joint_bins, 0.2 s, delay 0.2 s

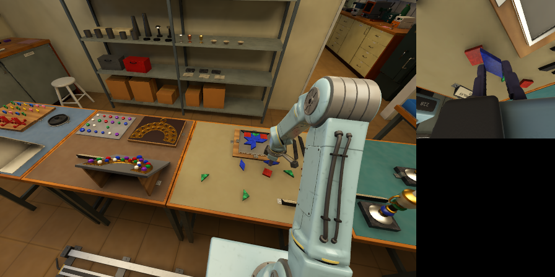R joints 2 38 1 114 -16 30 -66, 536 -22 65, 5 -6 -100, 90 -43 7, 27. Torso joints 533. Base. Camera 20 198 703, 70 12 -71, 17 -99 0

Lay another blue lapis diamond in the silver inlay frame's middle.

119 142 120 96 129 142 145 0 128 128 128 128
